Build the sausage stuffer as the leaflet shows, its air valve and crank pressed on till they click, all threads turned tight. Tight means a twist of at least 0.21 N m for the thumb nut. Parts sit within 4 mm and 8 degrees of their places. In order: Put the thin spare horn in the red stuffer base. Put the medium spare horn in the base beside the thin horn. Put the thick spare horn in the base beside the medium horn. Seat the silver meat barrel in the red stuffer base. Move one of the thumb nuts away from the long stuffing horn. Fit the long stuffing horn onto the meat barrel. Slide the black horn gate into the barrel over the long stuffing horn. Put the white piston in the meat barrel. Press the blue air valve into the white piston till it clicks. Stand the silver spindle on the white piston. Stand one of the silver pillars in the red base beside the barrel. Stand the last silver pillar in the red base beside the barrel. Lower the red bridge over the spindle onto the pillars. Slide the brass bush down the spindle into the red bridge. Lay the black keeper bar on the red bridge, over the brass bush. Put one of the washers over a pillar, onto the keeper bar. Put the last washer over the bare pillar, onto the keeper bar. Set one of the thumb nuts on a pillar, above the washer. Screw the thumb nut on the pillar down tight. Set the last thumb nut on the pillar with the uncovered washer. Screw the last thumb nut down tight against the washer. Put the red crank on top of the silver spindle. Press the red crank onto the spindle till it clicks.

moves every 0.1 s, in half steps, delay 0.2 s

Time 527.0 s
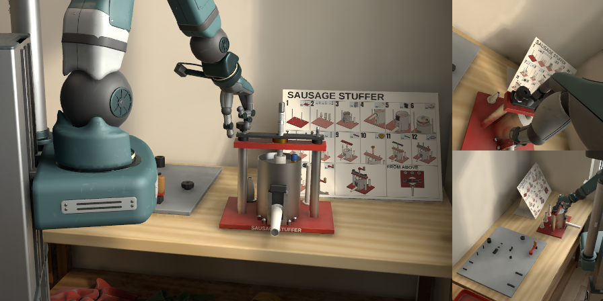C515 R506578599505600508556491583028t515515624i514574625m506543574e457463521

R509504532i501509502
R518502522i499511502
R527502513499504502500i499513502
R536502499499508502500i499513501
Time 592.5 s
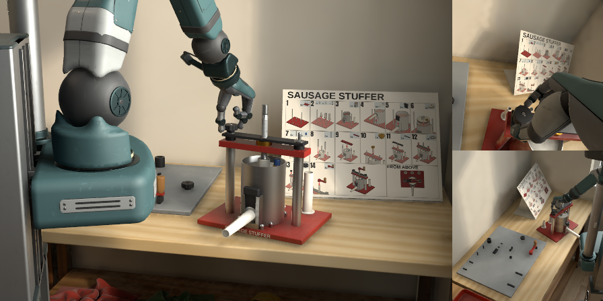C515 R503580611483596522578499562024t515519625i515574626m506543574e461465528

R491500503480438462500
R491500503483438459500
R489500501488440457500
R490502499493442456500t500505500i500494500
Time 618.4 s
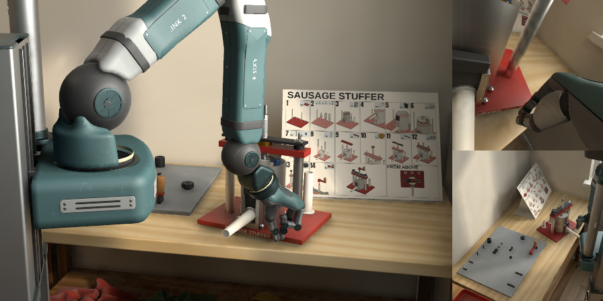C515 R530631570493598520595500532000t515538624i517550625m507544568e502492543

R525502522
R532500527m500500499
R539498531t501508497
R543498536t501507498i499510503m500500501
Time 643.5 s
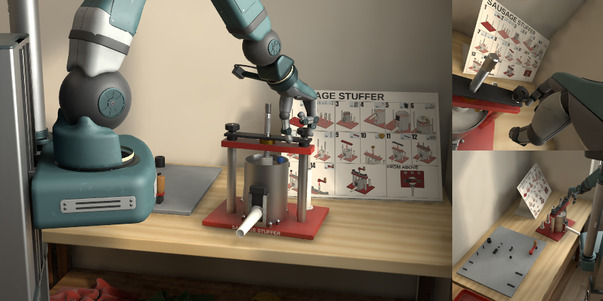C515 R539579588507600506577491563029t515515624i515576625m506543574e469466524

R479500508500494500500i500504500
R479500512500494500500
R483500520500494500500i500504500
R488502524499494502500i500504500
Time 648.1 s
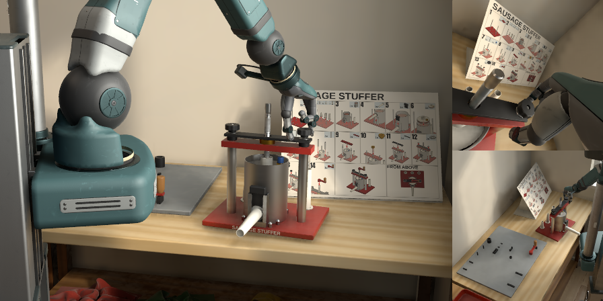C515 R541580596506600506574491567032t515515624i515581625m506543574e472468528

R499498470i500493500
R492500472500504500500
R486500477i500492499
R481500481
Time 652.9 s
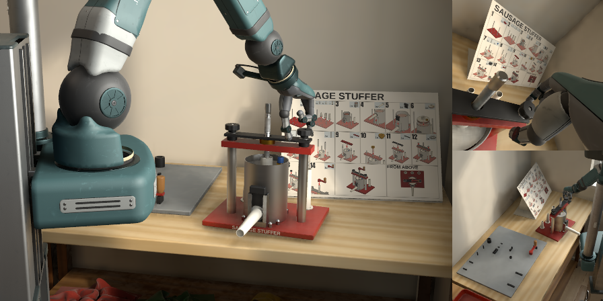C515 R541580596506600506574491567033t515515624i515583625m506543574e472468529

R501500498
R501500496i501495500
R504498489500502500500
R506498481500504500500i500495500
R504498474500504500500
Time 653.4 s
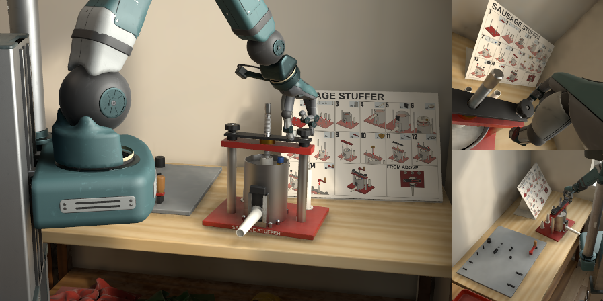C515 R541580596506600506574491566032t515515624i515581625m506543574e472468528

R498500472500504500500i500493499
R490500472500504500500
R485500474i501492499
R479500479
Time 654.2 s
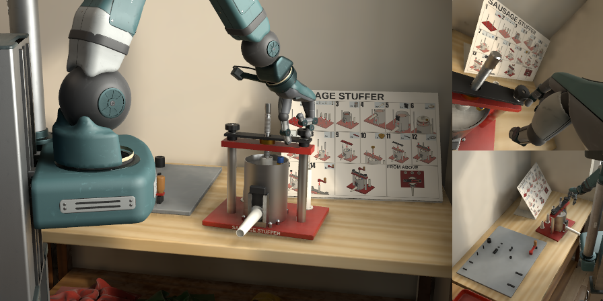C515 R539580588507600506577491564029t515515624i515575625m506543574e469466524

R479500512500494500500i500504500
R484500518499494502500i500505500
R488500524499494502500i500505500
R496502528500494500500i500506501
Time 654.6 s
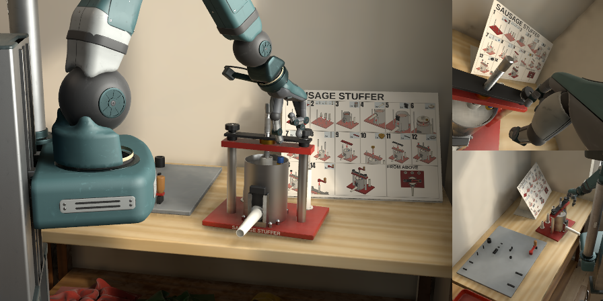C515 R534580589507600506574491566028t515515624i515574625m506543574e467465523

R501502530
R508500528500498500500i499507501
R516500524500498500500i499507500
R519500519500500500500i499507500
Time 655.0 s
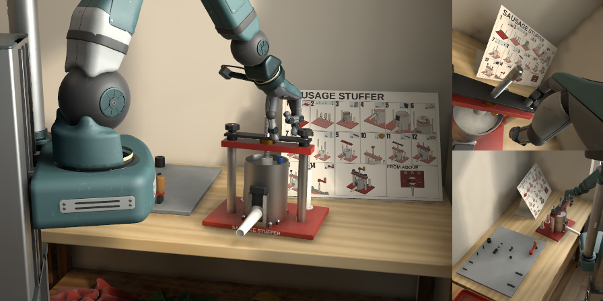C515 R533580593506600506572491569029t515515624i516575625m506543574e467466525

R523500513
R525500506500504500500i499505500
R525502499500504500500i499502500
R523500493500504500500i499500500
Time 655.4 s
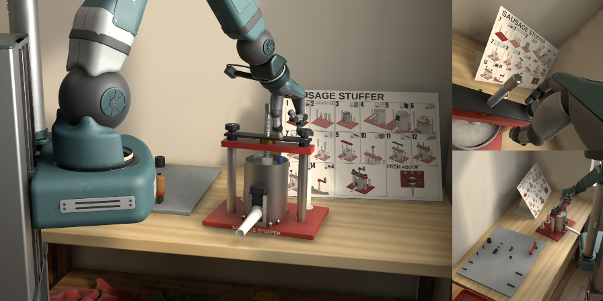C515 R536580597506600506572491569032t515515624i515581626m506543574e470467528

R521500486500506500500i500496500
R517500480500506500500
R511500478500506500500i501496500
R504500474i501496500
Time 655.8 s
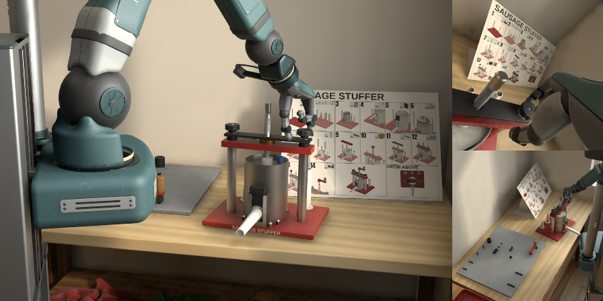C515 R540580596506600506573492567033t515515624i514583626m506543574e472468529

R498500472500504500500i501495499
R492500472
R487500475500502500500i500493499
R481500480i500492500
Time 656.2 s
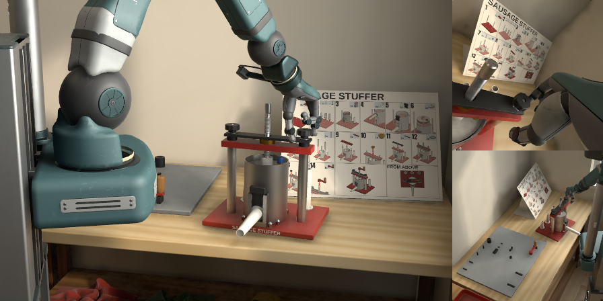C515 R542580592506600506576492564033t515515624i515583626m506543574e472468527

R477498487
R475500494500496500500i501495500
R477500501i501498500
R479500508500494500500i501500500
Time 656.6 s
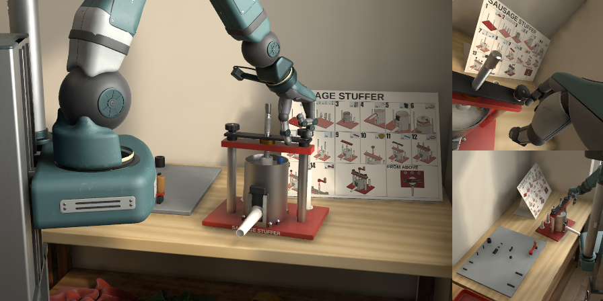C515 R539580587506600506577491564030t515515624i515576625m506543574e469466524

R479500512500494500500i501502500
hold
R494500505i500504501
Ri499504501
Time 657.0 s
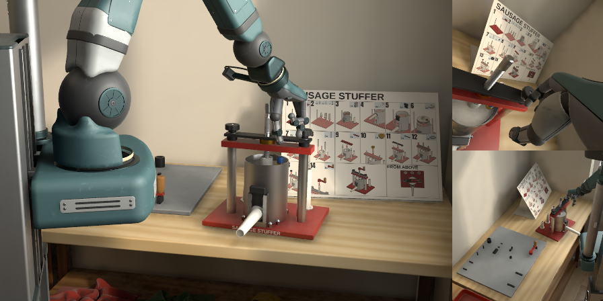C515 R534580588507600506574491566028t515515624i516574625m506543574e467466524

Ri499505501
R501502504
R498502512500498500500i499505500
R496500520500496500500
R496500526500494500500i500506500
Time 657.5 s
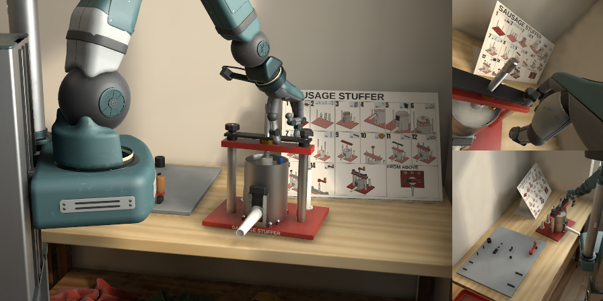C515 R533580589506600506574491567029t515515624i515575626m506543574e467466524

R501502530i500508500
R510502528500496500500
R516500524i499508500
R521500519500500500500i499507500
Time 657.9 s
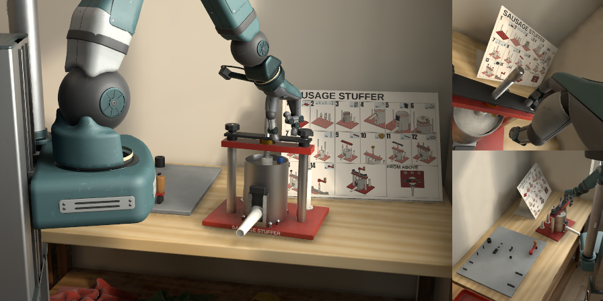C515 R533580594506600506572491569029t515515624i516576625m506543574e468466525

R523500513i499506500
R525500506500504500500
R523500499i499500500
R523498493500506500500i500496500
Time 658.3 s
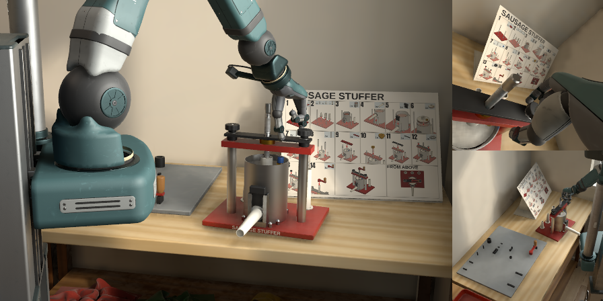C515 R536580597506600506572491569033t515515624i515582626m506543574e470468528

R521500488500506500500i500495500
R517500480500506500500
R512500476500504500500i501496500
R504500472500504500500
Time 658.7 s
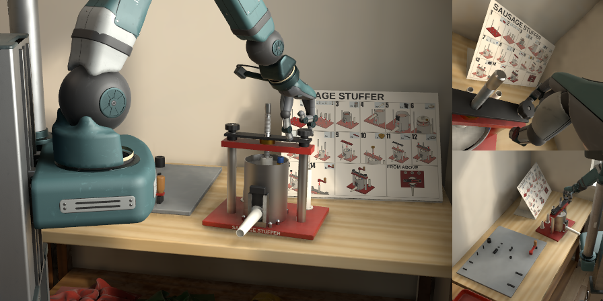C515 R541580596506600506574492567032t515515624i515581626m506543574e472468529

R498500472500504500500i501495499
R491500474i500494499
R487500475500502500500i500493499
R481500480i501492500
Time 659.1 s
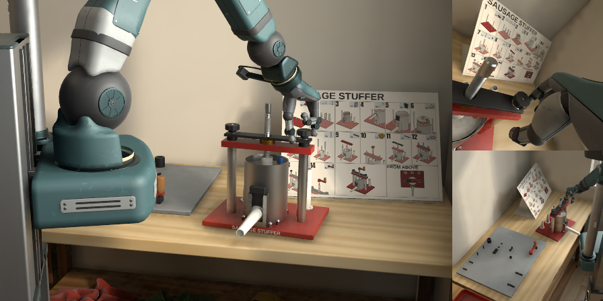C515 R542580591507600506576491564033t515515624i515582625m506543574e472468527

R477498487i501493500
R475500494500498500500
R475500501500496500500
R477500507500494500500i501500500
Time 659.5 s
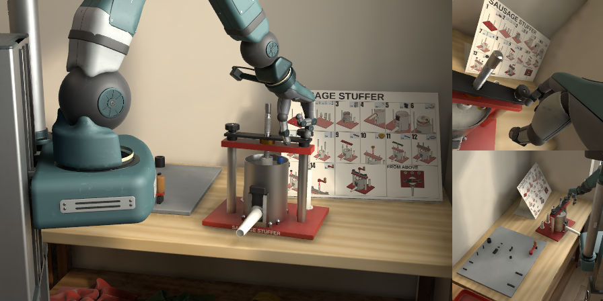C515 R538580587506600506577491564029t515515624i515575625m506543574e469466524

R479500514500494500500i500502500
R483500520500494500500i500503500
R488500524500494500500i500504500
R496500526500494500500i500505501
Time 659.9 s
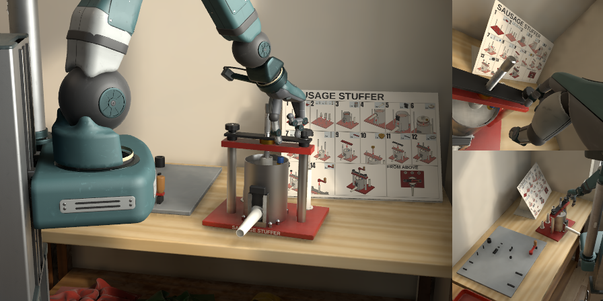C515 R534580589507600506574491566028t515515624i516574625m506543574e467466524

R502502528i500506501
R509500526500498500500i499507501
R514500523500498500500
R519500520i499507500
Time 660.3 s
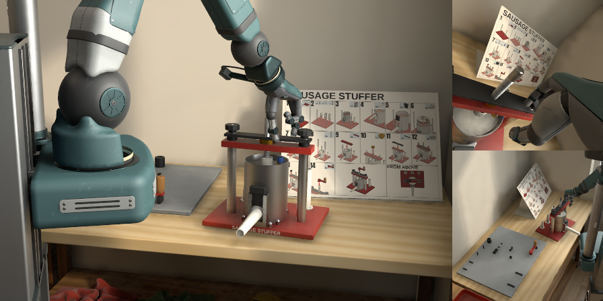C515 R533580594506600506572491569029t515515624i516575625m506543574e468466526

R523500513500502500500i499506500
R527500506i498505500
R525500499500504500500
R523498493500506500500i499500500
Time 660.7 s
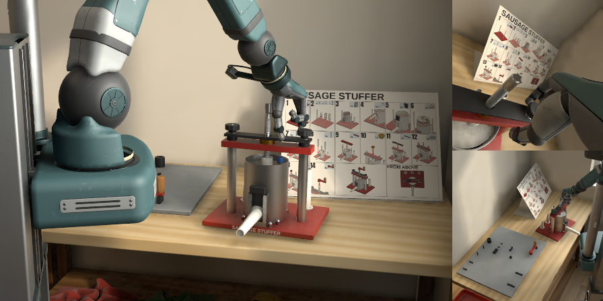C515 R536580597507600506572491569032t515515624i515581626m506543574e470468528

R519498487i501497499
R512500489500504500500i501496499
Ri501496500
Ri500496500
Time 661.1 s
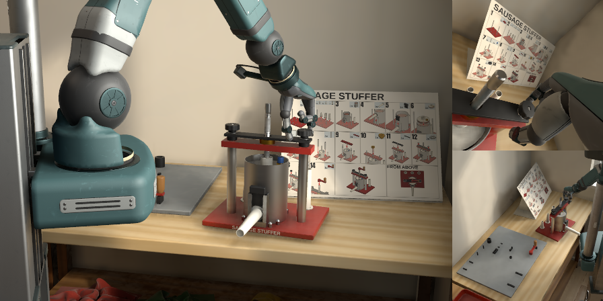C515 R541580596506600506574491567032t515515624i515582625m506543574e472468529

Ri500496500
R501500496i500496500
R504498487500502500500i500495500
R507498477500504500500
R504498472500506500500i500494500
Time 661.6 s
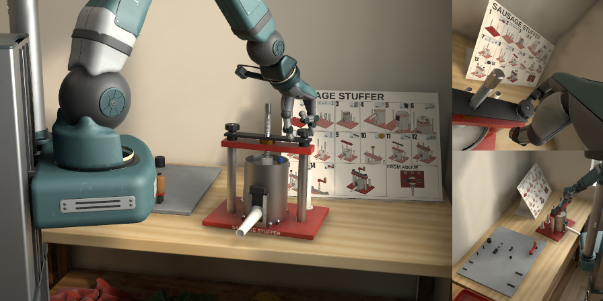C515 R541580596506600506574491566032t515515624i515581625m506543574e472468529

R499498470
R492498472i500492499
R485500474500502500500
R481500480
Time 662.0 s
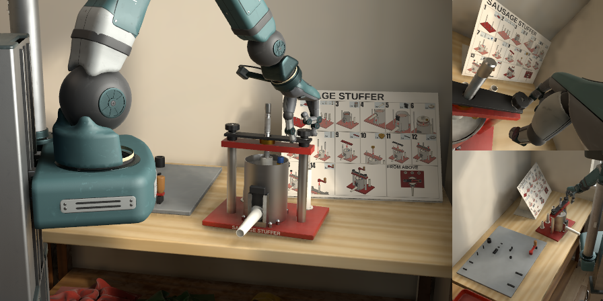C515 R542580591507600506576491564032t515515624i515581626m506543574e472467527

R477500487i501494500
R476500495500498500500i501499500
R477500499500496500500i500503500
R479500506500494500500i500505500
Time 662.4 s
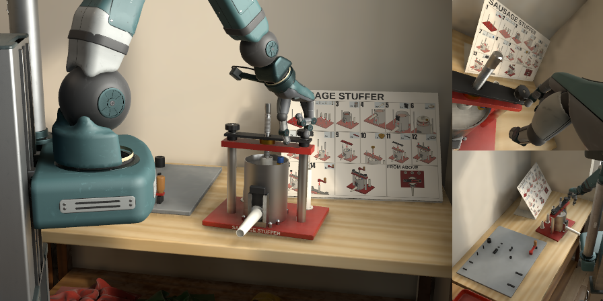C515 R538580587507600506577491564028t515515624i515573625m506543574e469466524

R479500512500494500500
R483502520500494500500
R488502524499494502500i500504501
R496502528499494502500
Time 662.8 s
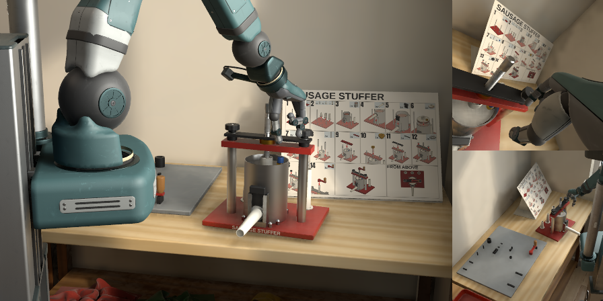C515 R534580588507600506575491566029t515515624i515576625m506543574e467465523

R501502530i500506501
R508502528500496500500
R515500526i499508500
R521500521
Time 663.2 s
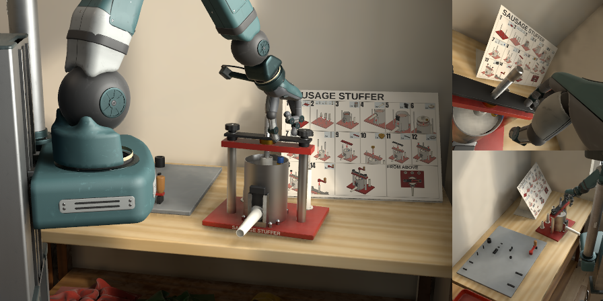C515 R533580593506600506572491569029t515515624i516575625m506543574e468466525

R525500514500502500500i499508500
R525500506i499505500
R526500498500504500500i499503500
R523498493500506500500i500498500
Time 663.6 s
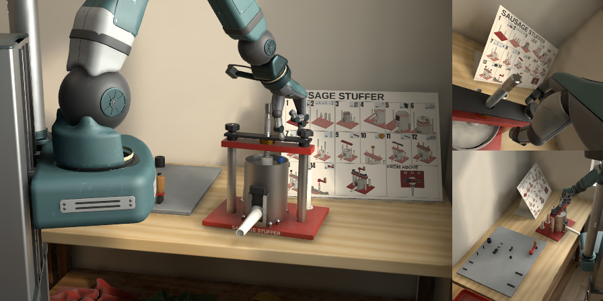C515 R537580597506600506572491569032t515515624i515582626m506543574e470467528

R523500488500506500500i500496500
R522500496i500496500
R522500505500502500500i500496500
hold
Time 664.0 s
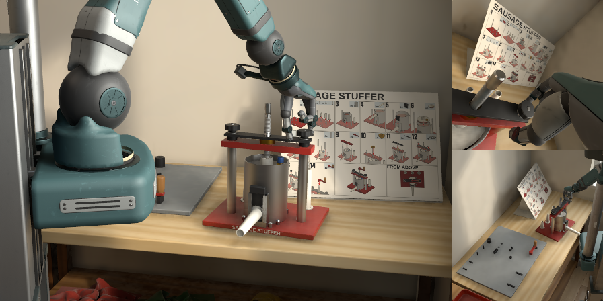C515 R541580596506600506574492567032t515515624i515581626m506543574e472468529

R506500502
hold
hold
hold
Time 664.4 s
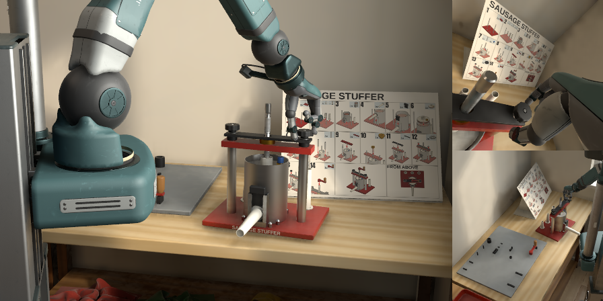C515 R544580597506600505574492566031t515515624i515578626m506543574e474469530

hold
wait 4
R500498506487488500500t500504500i500495500
R500498513475474499500
R498498514472460489500t500504500
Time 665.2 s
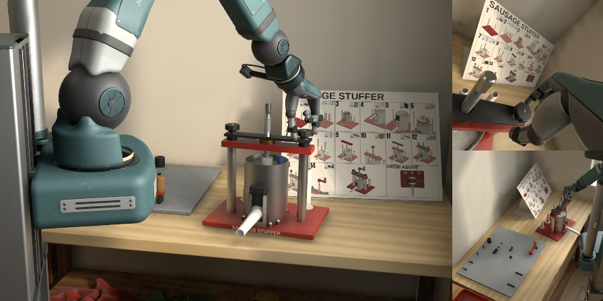C515 R544580597506600506574492566031t515515624i515578626m506543574e474469530

R493502508474452477500t500507500i501492499m500500499
R491500501479448466500t500501500i500499500m500501500
R490502499482450463500t500506499i501492498m500500499
R491502501487458467500t499503500i499497500m500500501
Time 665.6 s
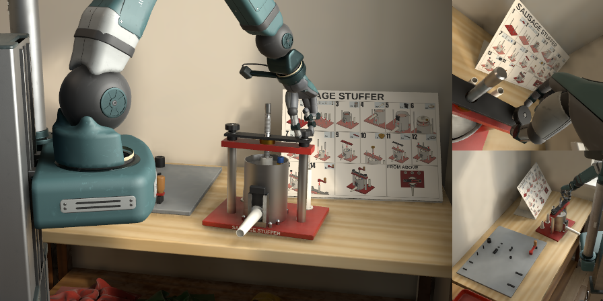C515 R544580598515598490555500583023t516520624i515573625m506543574e474470531

R493502502489470474500
R496500501494484486500t499499501i499504501
Rt501510498i502491498m500500499
R500500500t502522493i503479493m500500497
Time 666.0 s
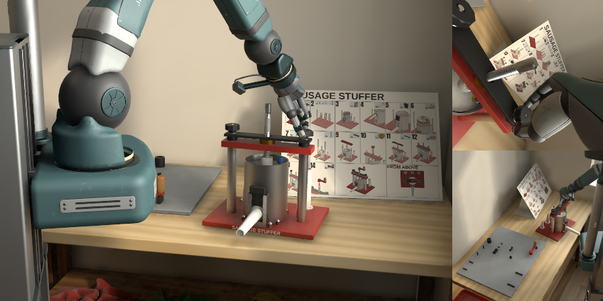C515 R543580598540591488528500596017t515523624i515568625m506543574e472469531

Rt503532489i505469488
R502500501502508507500m500500497
R504498501505518516500m500500497
R506498500509530524500t503531489m500500497
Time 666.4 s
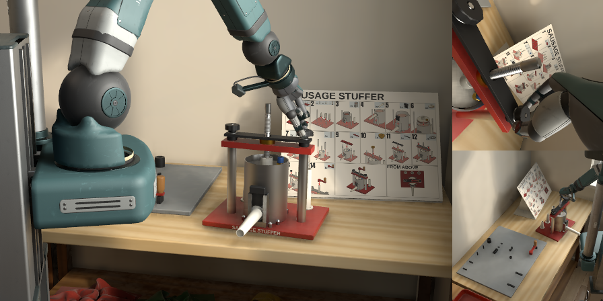C515 R543580598542590489526500597013t516526624i515566624m506543572e472469531

R507498498512536529500m500500497
R507498498514540529500t504531488m500500497
R507498498516544528500
R508498496519544527500m500500497
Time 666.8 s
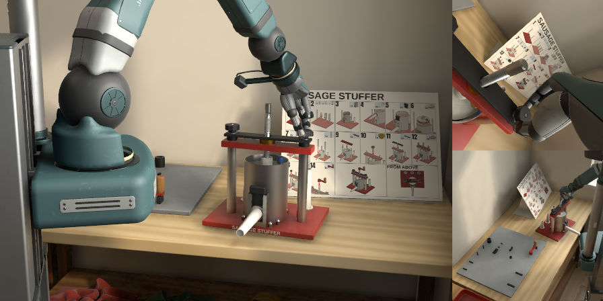C515 R543580598526596488543500590013t514526624i515565624m506543568e473469531

R508500496520544525500
R506500495523544522500
R506500494523544520500m500501498
R504500493526544518500
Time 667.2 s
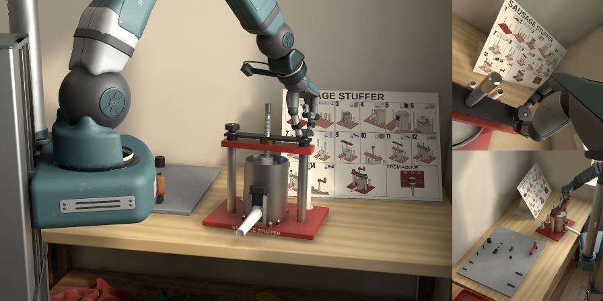C515 R544580598504600496568500573013t514526624i515566624m506544565e475470531

R504500493526544517500
R502502492529544515500
R502502492529542513500
R500502492526534510500
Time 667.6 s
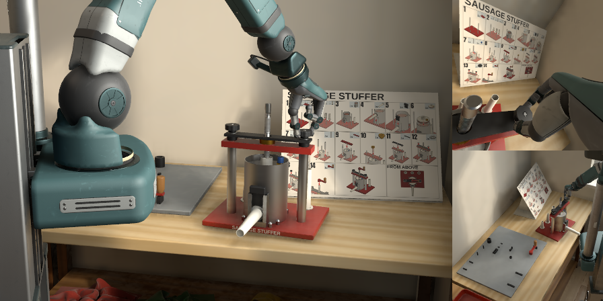C515 R544580598493599514588500548013t514526624i515566625m506545563e475470530

R500502494520526508500
R501502496511514504500
hold
R501500498
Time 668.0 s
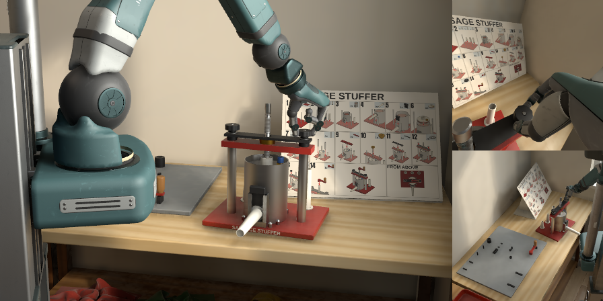C515 R544580598491594533596500527013t514527624i515566625m506545563e474469529

hold
Rt503523492i503478492
Rt501508498i501492498
Rt500499500i500501500
Rt500497500i501503500
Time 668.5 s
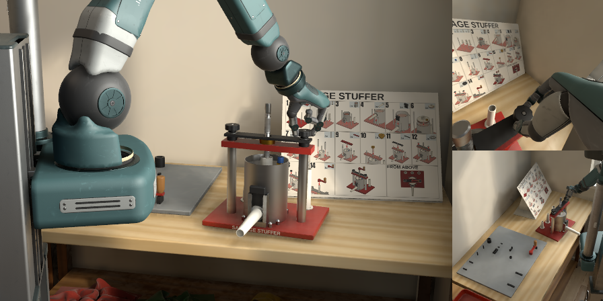C515 R544580598491593537597500524013t514527624i515566625m506545563e474469529

Rt500496500i500505500
Rt500494500i500507500m500499505
Rm500500506
Rt501498500i500502500m500500506
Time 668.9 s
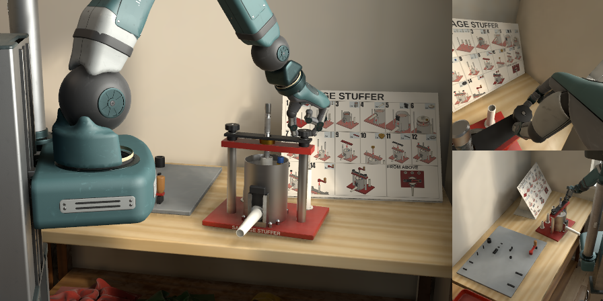C515 R544580597491593536597500523018t514523624i516569625m506545563e474469529

R500500500498498499500m500500506
R501500503490488497500m500499505
R501498504479476493500
R500498506468460488500m500500502
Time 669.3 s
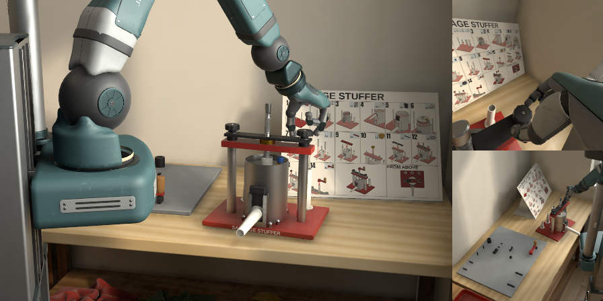C515 R544580597491593536597500524025t515519624i515574625m506544569e474469529

R498498508462448482500
R497498510463440478500
R495498509464438474500
R494500506467438471500
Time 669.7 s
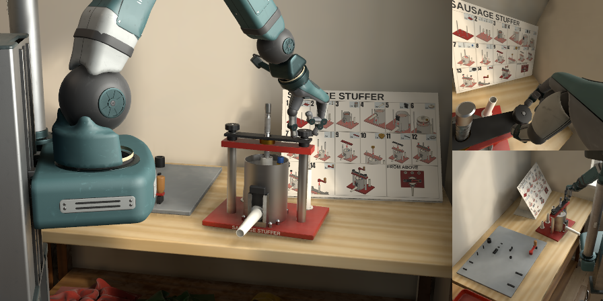C515 R544580598493599515588499548024t515520624i515574625m506543574e475470530

R492500504473440466500
R491500503476440463500
R491500503478442462500t500504501i500497501
R493502502484452464500
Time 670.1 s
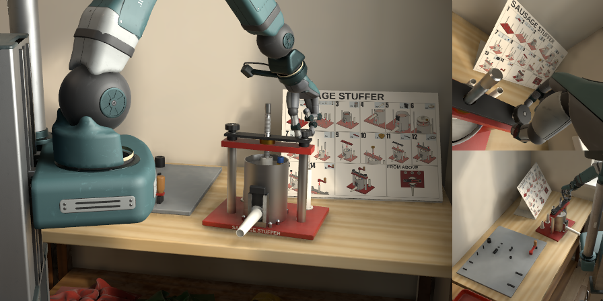C515 R544580598512599492559500581024t515520624i515574625m506543574e474470531

R493504502490466472500t500504500i500496500
R496502501495480484500t500505500i500494500
Rt500505500i500494500
Rt499500500
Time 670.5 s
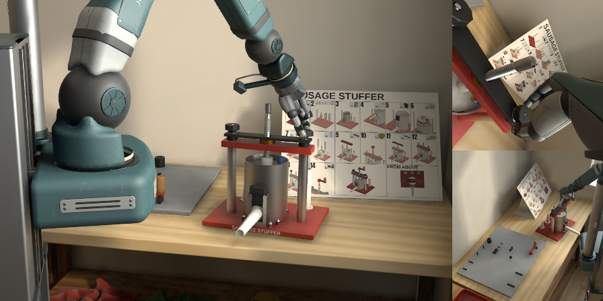C515 R543580598539591488529500596019t515523625i516571626m506543574e473469531

R500500500501502503500t500502499i500498499
R502498501504508508500t501514496i502488496m500500499
R504498499505518516500t502526492i503477492m500500497
R504498499509528524500t504534487i505470487
